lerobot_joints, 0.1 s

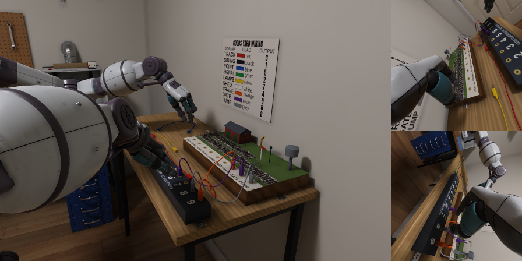R joints 98 80 -86 133 55 -27 -31, 619 -238 124, 69 -5 -72, 10 99 3, 17, tips 21 32 153, 23 84 155, 9 54 93. L joints 82 39 -46 96 72 -63 -38, 829 113 139, 35 -3 -93, -28 95 -14, 9, tips 21 -37 154, 23 -79 155, 8 -54 93. Torso joints 429. Base. Camera 417 -832 445, 41 85 -33, 90 -43 1
{"right_j1.pos": 98.0, "right_j2.pos": 80.0, "right_j3.pos": -86.1, "right_j4.pos": 133.1, "right_j5.pos": 55.0, "right_j6.pos": -27.1, "right_j7.pos": -30.8, "right_grip.pos": 14, "right_thumb_x.pos": 21.2, "right_thumb_y.pos": 31.6, "right_thumb_z.pos": 153.1, "right_index_x.pos": 22.7, "right_index_y.pos": 84.4, "right_index_z.pos": 154.9, "right_middle_x.pos": 9.0, "right_middle_y.pos": 53.8, "right_middle_z.pos": 92.6, "left_j1.pos": 81.9, "left_j2.pos": 38.9, "left_j3.pos": -46.1, "left_j4.pos": 96.2, "left_j5.pos": 72.4, "left_j6.pos": -62.5, "left_j7.pos": -37.6, "left_grip.pos": 8, "left_thumb_x.pos": 21.4, "left_thumb_y.pos": -36.6, "left_thumb_z.pos": 153.5, "left_index_x.pos": 23.4, "left_index_y.pos": -78.8, "left_index_z.pos": 154.7, "left_middle_x.pos": 8.3, "left_middle_y.pos": -54.1, "left_middle_z.pos": 93.2, "t1.pos": 429.4, "forward.pos": 0.0, "left.pos": 0.0, "turn_left.pos": 0.0}

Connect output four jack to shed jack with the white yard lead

{"right_j1.pos": 98.8, "right_j2.pos": 79.0, "right_j3.pos": -85.6, "right_j4.pos": 133.5, "right_j5.pos": 56.2, "right_j6.pos": -28.2, "right_j7.pos": -31.4, "right_grip.pos": 15, "right_thumb_x.pos": 20.8, "right_thumb_y.pos": 31.4, "right_thumb_z.pos": 153.1, "right_index_x.pos": 22.2, "right_index_y.pos": 84.6, "right_index_z.pos": 154.8, "right_middle_x.pos": 9.0, "right_middle_y.pos": 53.8, "right_middle_z.pos": 92.7, "left_j1.pos": 81.8, "left_j2.pos": 39.8, "left_j3.pos": -44.9, "left_j4.pos": 94.7, "left_j5.pos": 69.6, "left_j6.pos": -62.9, "left_j7.pos": -30.2, "left_grip.pos": 8, "left_thumb_x.pos": 21.4, "left_thumb_y.pos": -37.2, "left_thumb_z.pos": 152.9, "left_index_x.pos": 23.3, "left_index_y.pos": -79.3, "left_index_z.pos": 154.8, "left_middle_x.pos": 8.2, "left_middle_y.pos": -54.1, "left_middle_z.pos": 93.3, "t1.pos": 429.3, "forward.pos": 0.0, "left.pos": -0.1, "turn_left.pos": 0.0}
